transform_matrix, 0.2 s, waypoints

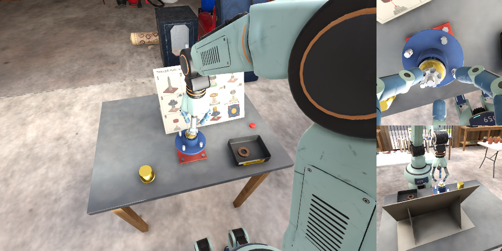R 435 80 176, 1 0 -100, -77 -64 -1, 46, tips 0 -31 147, 27 15 147, -27 16 147. Base. Camera 49 193 650, 62 -15 -77, -23 -97 0
matrix: 0.643 -0.765 0.012 0.435 -0.766 -0.643 -0.002 0.080 0.009 -0.008 -1.000 0.176; gripper: 0.046; thumb: 0.000 -0.031 0.147; index: 0.027 0.015 0.147; middle: -0.027 0.016 0.147
base: 0.000 0.000 0.000

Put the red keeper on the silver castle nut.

matrix: 0.895 -0.445 0.011 0.443 -0.446 -0.895 0.003 0.032 0.009 -0.008 -1.000 0.180; middle: -0.026 0.016 0.147
